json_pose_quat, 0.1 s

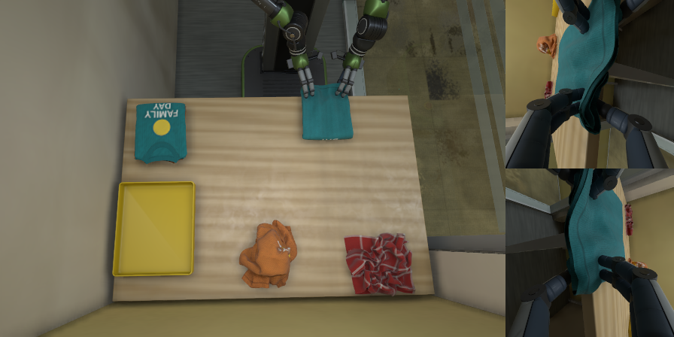R 322 14 5, 85 27 -45, 47 0 88, 24, tips 0 -21 145, 12 20 146, -12 21 147. L 324 133 7, 83 -33 -44, -47 0 -88, 3, tips 0 6 139, 12 -12 144, -12 -15 144. Base. Camera 855 -211 1093, -22 2 -97, 2 100 1
{"right": {"position": [0.322, 0.014, 0.005], "rotation": [0.276, 0.550, 0.651, 0.444], "gripper": 0.024, "thumb": [0.000, -0.021, 0.145], "index": [0.012, 0.020, 0.146], "middle": [-0.012, 0.021, 0.147]}, "left": {"position": [0.324, 0.133, 0.007], "rotation": [0.257, -0.535, 0.659, -0.462], "gripper": 0.003, "thumb": [0.000, 0.006, 0.139], "index": [0.012, -0.012, 0.144], "middle": [-0.012, -0.015, 0.144]}, "base": [0.000, 0.000, 0.000]}

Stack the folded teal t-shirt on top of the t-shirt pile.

{"right": {"position": [0.323, 0.014, 0.007], "rotation": [0.277, 0.551, 0.651, 0.444], "gripper": 0.016, "thumb": [0.000, -0.017, 0.145], "index": [0.012, 0.016, 0.146], "middle": [-0.012, 0.015, 0.147]}, "left": {"position": [0.324, 0.133, 0.008], "rotation": [0.256, -0.535, 0.659, -0.462], "gripper": 0.000, "thumb": [0.000, -0.003, 0.136], "index": [0.012, 0.000, 0.140], "middle": [-0.012, -0.002, 0.140]}}
